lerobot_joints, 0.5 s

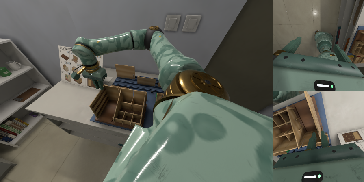R joints 109 58 -103 106 -117 103 -87, 473 -303 185, 1 0 -100, 98 20 1, 16. L joints 142 48 -110 112 160 -113 97, 402 219 361, 0 0 -100, 0 -100 0, 110. Torso joints 326. Base. Head -62 46. Camera 109 -71 543, 33 -61 -72, -88 -48 0
{"right_j1.pos": 108.5, "right_j2.pos": 58.3, "right_j3.pos": -102.7, "right_j4.pos": 105.7, "right_j5.pos": -117.5, "right_j6.pos": 102.5, "right_j7.pos": -86.7, "right_grip.pos": 15, "left_j1.pos": 142.4, "left_j2.pos": 47.8, "left_j3.pos": -110.3, "left_j4.pos": 112.2, "left_j5.pos": 159.6, "left_j6.pos": -113.5, "left_j7.pos": 97.1, "left_grip.pos": 100, "t1.pos": 325.6, "forward.pos": 0.0, "left.pos": 0.0, "turn_left.pos": 0.0, "pan.pos": -61.6, "tilt.pos": 45.8}

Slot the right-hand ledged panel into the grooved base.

{"right_j1.pos": 113.2, "right_j2.pos": 64.9, "right_j3.pos": -102.8, "right_j4.pos": 98.0, "right_j5.pos": -119.0, "right_j6.pos": 109.8, "right_j7.pos": -82.3, "right_grip.pos": 22, "left_j1.pos": 142.4, "left_j2.pos": 47.7, "left_j3.pos": -110.3, "left_j4.pos": 112.2, "left_j5.pos": 159.6, "left_j6.pos": -113.5, "left_j7.pos": 97.1, "left_grip.pos": 100, "t1.pos": 325.5, "forward.pos": 0.0, "left.pos": 0.1, "turn_left.pos": 0.0, "pan.pos": -61.6, "tilt.pos": 45.8}
